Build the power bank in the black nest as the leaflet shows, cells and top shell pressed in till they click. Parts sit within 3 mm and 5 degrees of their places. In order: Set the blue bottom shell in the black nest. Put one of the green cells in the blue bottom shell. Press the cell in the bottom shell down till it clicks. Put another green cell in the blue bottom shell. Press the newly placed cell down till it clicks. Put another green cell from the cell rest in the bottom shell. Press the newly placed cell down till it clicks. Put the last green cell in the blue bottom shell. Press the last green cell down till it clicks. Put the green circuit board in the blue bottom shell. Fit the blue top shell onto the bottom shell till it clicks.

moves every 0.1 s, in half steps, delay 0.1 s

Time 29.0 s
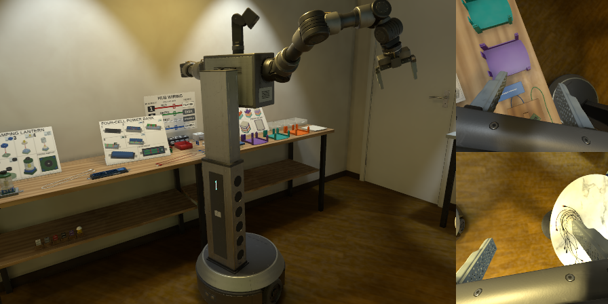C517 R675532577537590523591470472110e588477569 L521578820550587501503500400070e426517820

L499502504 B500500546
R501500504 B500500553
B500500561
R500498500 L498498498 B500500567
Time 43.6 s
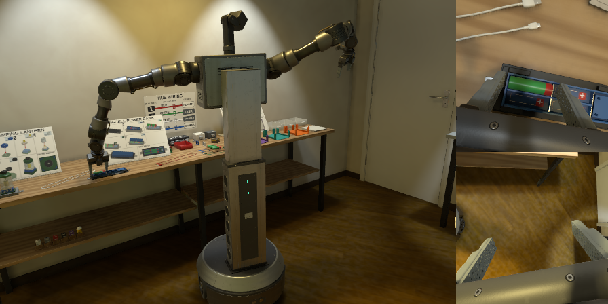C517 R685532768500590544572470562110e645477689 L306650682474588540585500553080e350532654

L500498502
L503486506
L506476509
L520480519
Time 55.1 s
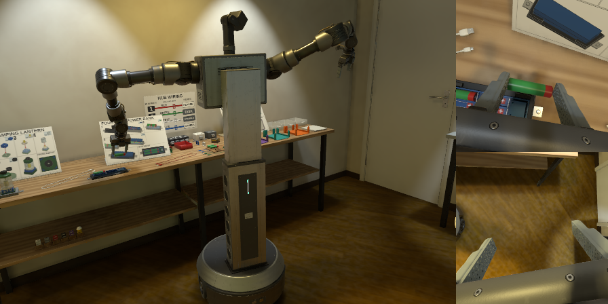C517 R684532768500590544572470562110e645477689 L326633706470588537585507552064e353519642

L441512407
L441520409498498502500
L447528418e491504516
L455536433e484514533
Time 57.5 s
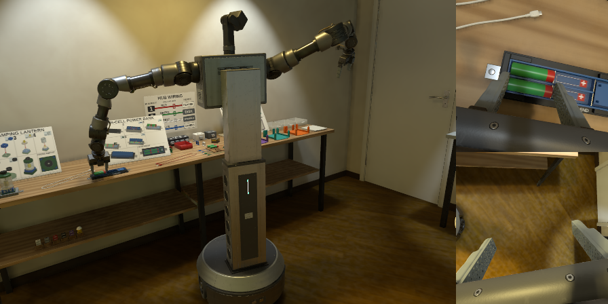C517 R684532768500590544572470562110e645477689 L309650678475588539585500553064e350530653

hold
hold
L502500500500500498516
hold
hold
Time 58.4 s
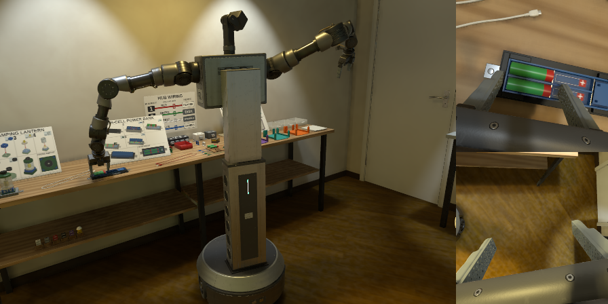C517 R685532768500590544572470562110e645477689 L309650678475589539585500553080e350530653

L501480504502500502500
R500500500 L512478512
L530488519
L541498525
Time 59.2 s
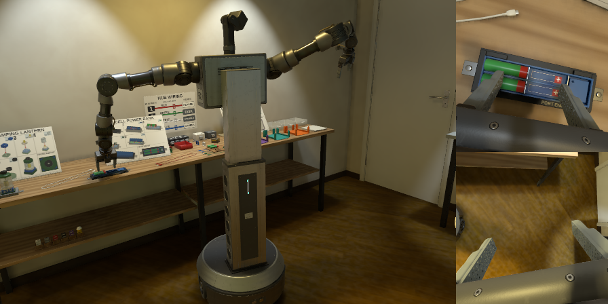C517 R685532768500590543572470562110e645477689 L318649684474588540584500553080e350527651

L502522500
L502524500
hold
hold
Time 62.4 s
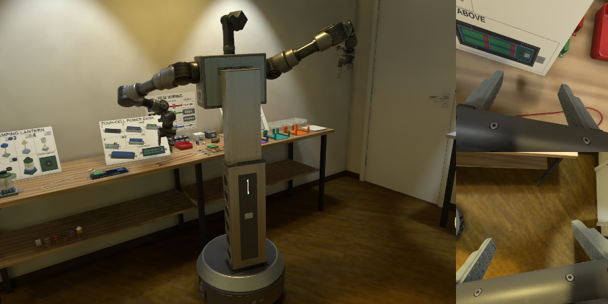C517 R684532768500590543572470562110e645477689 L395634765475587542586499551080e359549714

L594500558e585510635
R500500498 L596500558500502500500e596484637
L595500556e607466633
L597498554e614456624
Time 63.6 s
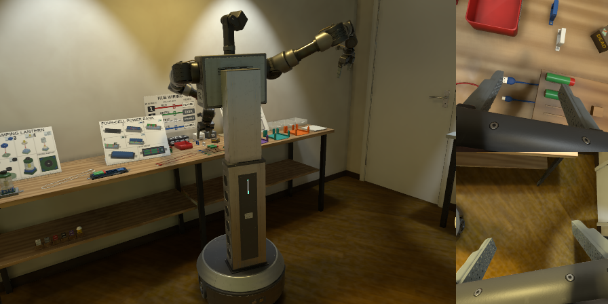C517 R685532768500590543572470562110e645477689 L457633798476587542587500550080e425539768

L564516527
L537516516
L516510507
L502502502
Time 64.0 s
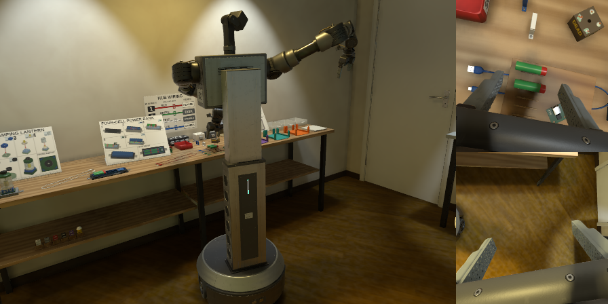C517 R685532768500590543572470562110e645477689 L469636803476587542587500550080e435542768

hold
hold
L500520500
L500542500500502502500
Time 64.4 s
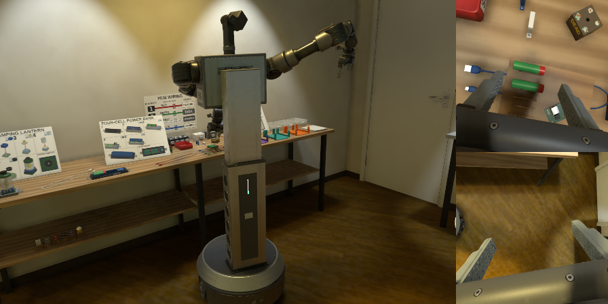C517 R684532768500590544572470562110e645477689 L468637803476587543587500550080e435543768

L500552500
L498546500
L500538498
L498530498
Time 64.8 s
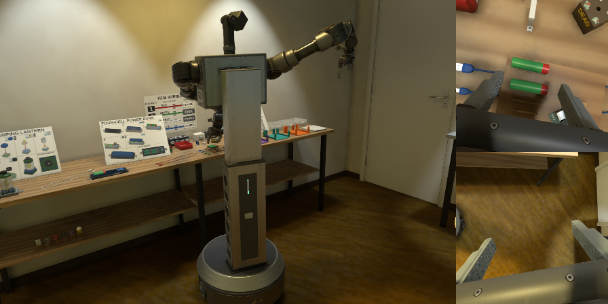C517 R685532768500590543572470562110e645477689 L468647803475587543587501549080e436550766

L500522500e494524491
L500516500e490524490
L500510500
hold
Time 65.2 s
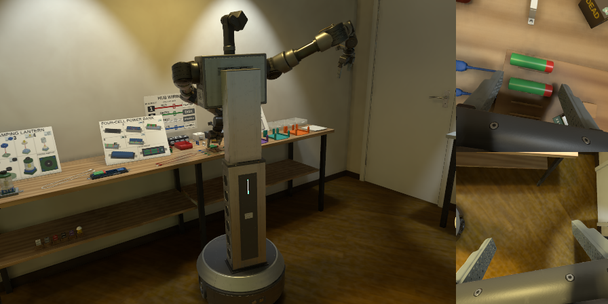C517 R685532768500590543572470562110e645477689 L468651803476587543587501549080e436554764

R500500500
hold
L500500498500500500460
L500500498500500500460
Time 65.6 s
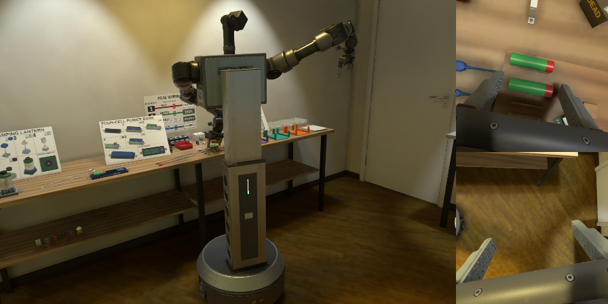C517 R685532768500590544572470562110e645477689 L468651803476587543587500549079e436554764

L498500500500500500460
L498500500500500500460
L498496500500500500490
L498480500500500500490
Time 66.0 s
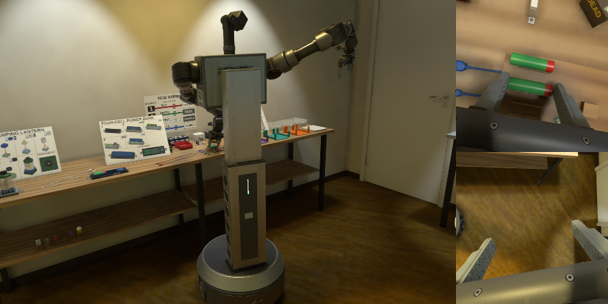C517 R685532768500590544572470562110e645477689 L468651803476587543587500549064e436554764

L496460499500500500490
L480440491
L458432483e453452512
L432438474e441436513
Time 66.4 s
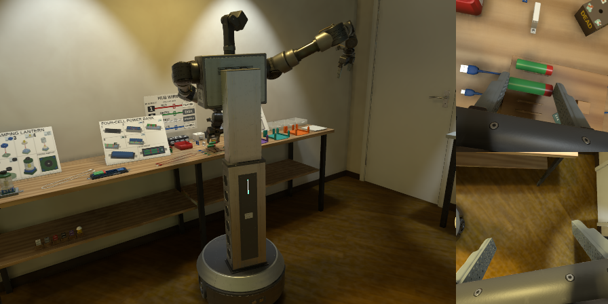C517 R685532768500590543572470562110e645477689 L464640801476587543587500549064e429547766

L412452465498498502500e428442505
L400468461e413460491
L397480460e407474480
L395486458498498500500e404476473
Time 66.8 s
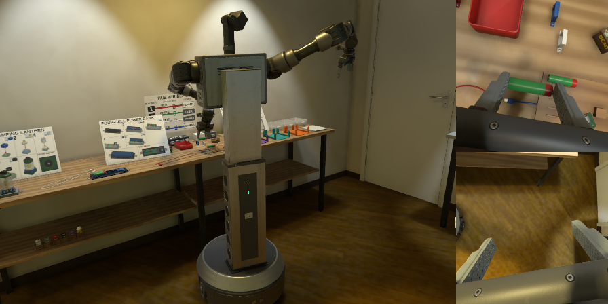C517 R685532768500590543572470562110e645477689 L445632794475587543587501549064e412537765

L396492456
L396494456
L398494451498500502500
L399494447e401494435
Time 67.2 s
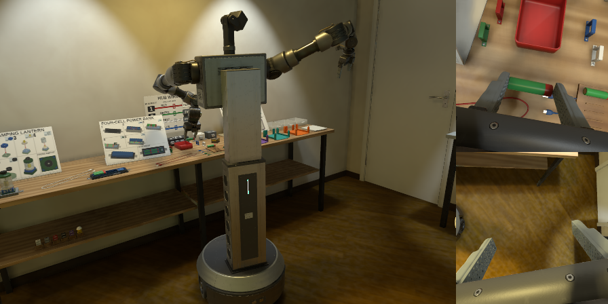C517 R685532768500590544572470562110e645477689 L423631784474587542587502550064e391534756

L403494444498498502500
L404492442
L406492440
L409492435
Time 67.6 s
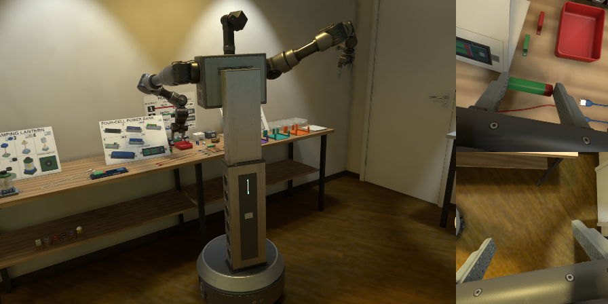C517 R685532768500590543572470562110e645477689 L403629772473587541586503551064e370532739

L412494430498498500500
L414492426
L417492425
L419494423500500502500e439504332
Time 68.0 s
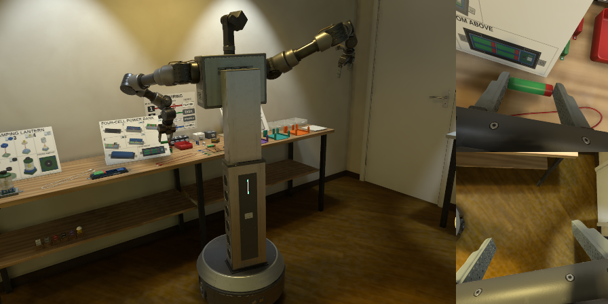C517 R684532768500590544572470562110e645477689 L385628757472588539586504551064e353530711

L419494421e457500329
L418496419498500502500e469490337
L421496423e485482348
L421500423e498476362
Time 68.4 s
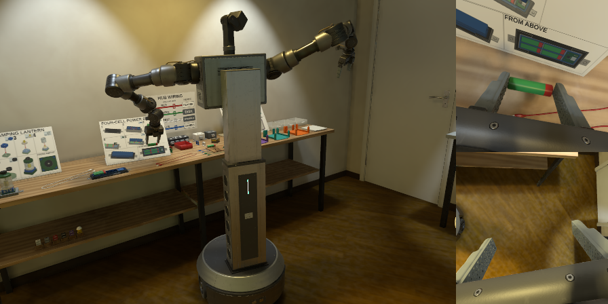C517 R684532768500590544572470562110e645477689 L369627740471588538585506552064e347529678

L421500423500498500500
L421502423
L421504421498500502500
L421506421
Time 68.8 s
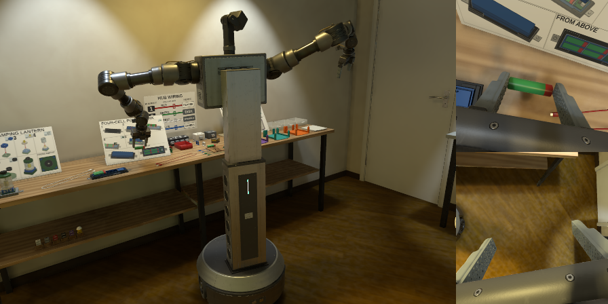C517 R685532768500590544572470562110e645477689 L352628724470588538585506552064e349523654

L421508423
L421510423500498500500
L421514423
L423522422498498502500
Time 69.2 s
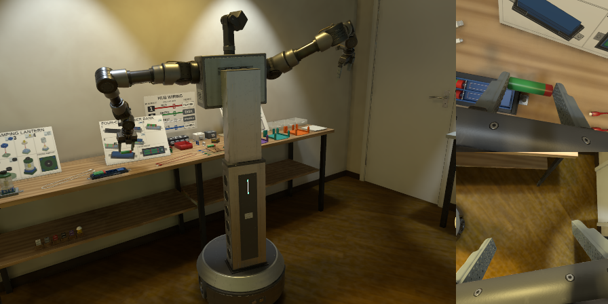C517 R685532768500590544572470562110e645477689 L335630707470588537585507553064e353519641

L426530426
L436542436
L448550448e484512533
L468550469
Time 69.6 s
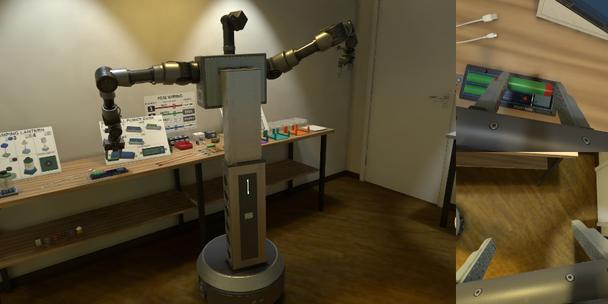C517 R685532767500590544572470562110e645477689 L322638694469588537585508553064e352520643

L485544484498498502500
R500500502 L497526494
hold
R502500498
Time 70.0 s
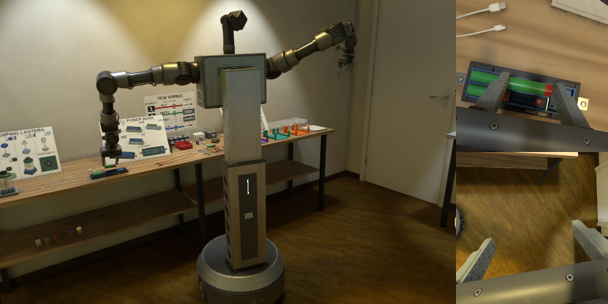C517 R684532768500590543572470562110e645476689 L320644692468588536584509554064e351523648

L500498500
L498500502
L498510502
L500520502500502498500
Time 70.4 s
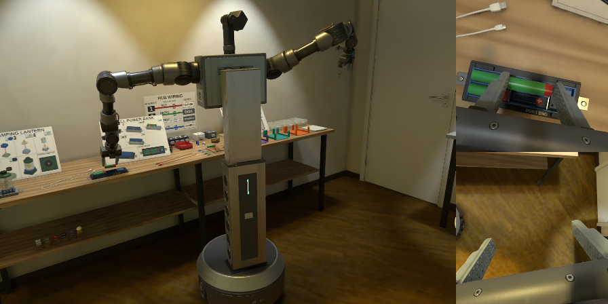C517 R684532768500590544572470562110e645476689 L320645692468587536584509554064e350524649

L502522500
L502518500500500500500
L504510499
L504504501
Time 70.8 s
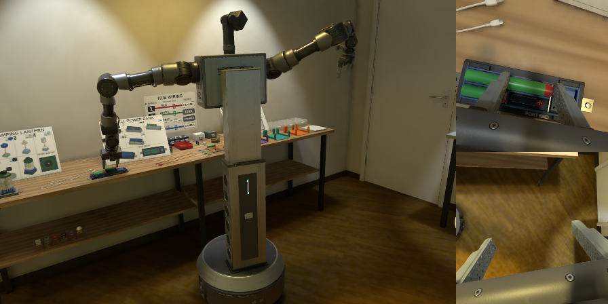C517 R684532768500590544572470562110e645476689 L320649692468588536584508553064e350526652

L502504502
hold
L500504500
hold
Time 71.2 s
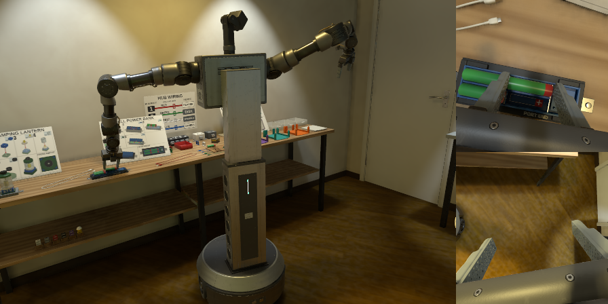C517 R684532768500590544572470562110e645476689 L320649692468588536584508553064e350527653

hold
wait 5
L500498498500500500516
hold
L502500500
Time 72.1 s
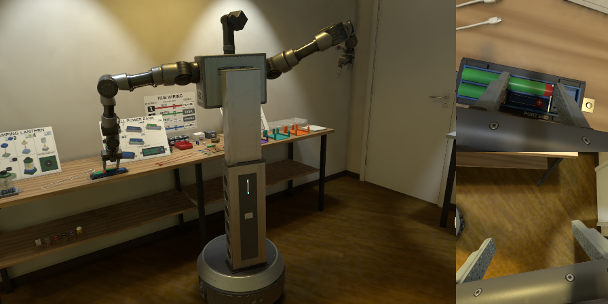C517 R684532768500590544572470562110e645476689 L320649692468588536584508553064e350527653

hold
L500500500
hold
hold
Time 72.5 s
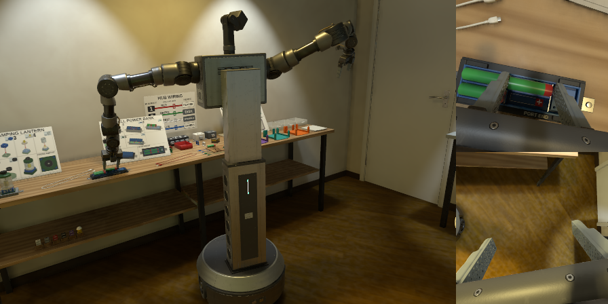C517 R684532768500590544572470562110e645476689 L321649692468588536584508553079e350527653

hold
L500494502503500495500
L501484506508500486500
L510482510508500486500
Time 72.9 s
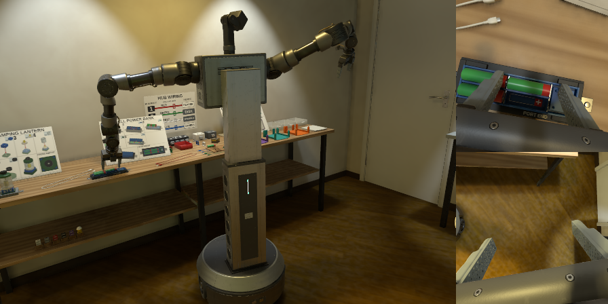C517 R684532768500590543572470562110e645476689 L321648692472588538585504553080e350526651

L526490520
L539500527502500498500
L541506527
L532512519
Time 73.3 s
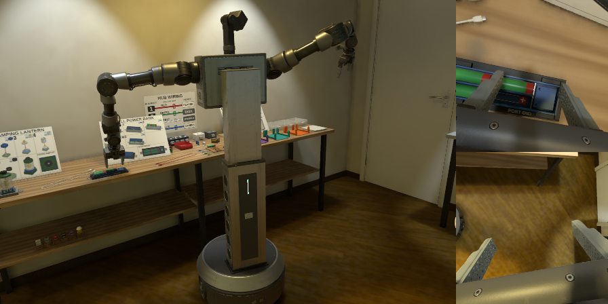C517 R685532768500590544572470562110e645476689 L327647697475588540585500553080e350526651

L516520509
R500500500 L504524501
L498522498
L500524498
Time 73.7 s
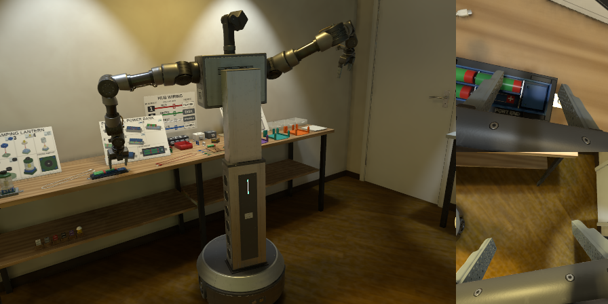C517 R685533768500590544572470562110e645476689 L329649698473588540584501554080e349528654

hold
R488492502
hold
R490494500
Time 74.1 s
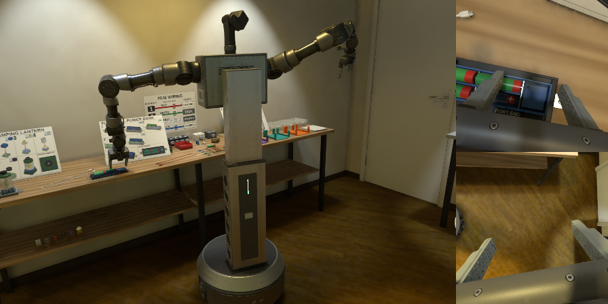C517 R685533768500590544572470562110e645476689 L329650698472587540584503554080e349528654

L500510498
L500490498
L505462503
L513428518
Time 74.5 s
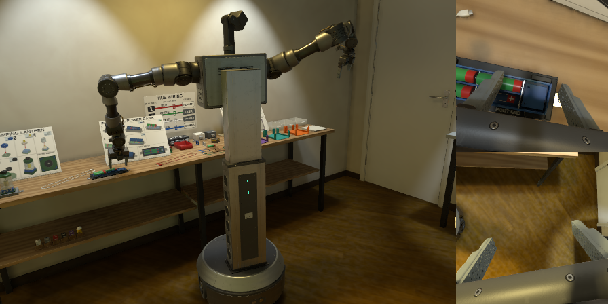C517 R684532768501590543572469562110e645477689 L329647698474588540584501553080e350525651

L533418539
R508504499 L552428564
L564454582500502500500
L567476592
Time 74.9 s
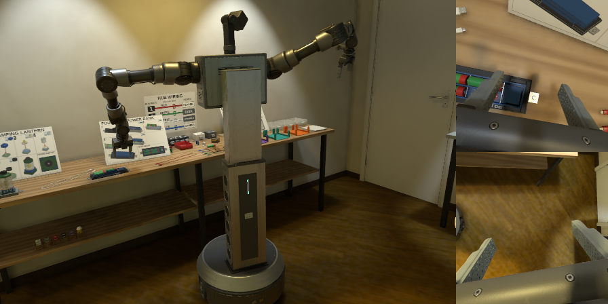C517 R685532767500590544572470562110e645476689 L339632710474588540585500553080e351520645

L567492592
L571498591
L572498587502502500500
L576498586
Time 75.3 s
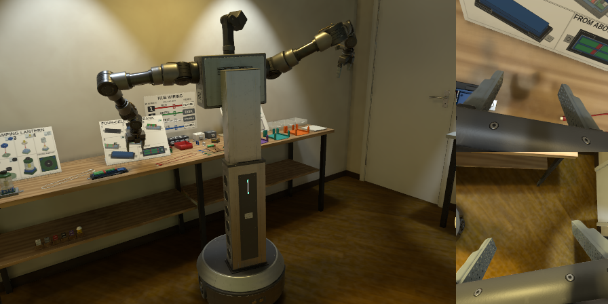C517 R684532768501590544572470562110e645476689 L353631729475588541585500552080e348526658

L581500587
L579500587
L578500585
L582500583
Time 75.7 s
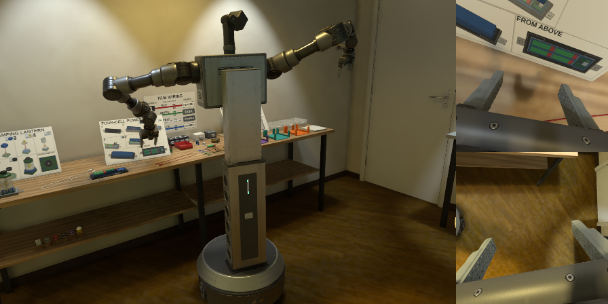C517 R684532768500590543572470562110e645476689 L370631747475588541585500552080e348534678

L586500580500502502500e519532631
L587500576
L588500573
L590500573500500500500
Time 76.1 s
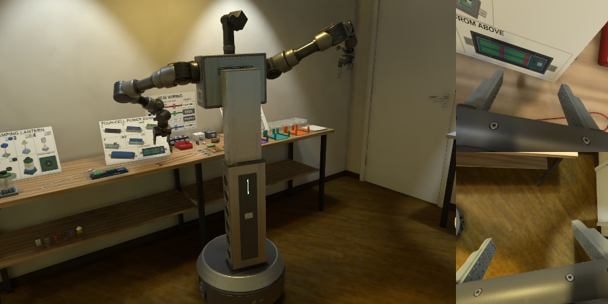C517 R685532768500590543572470562110e645476689 L388631763475587542586500551080e354541706

R500500500 L590500571
L592500569500500500500e579510632
L594500568e588502628
L595500566e592500616
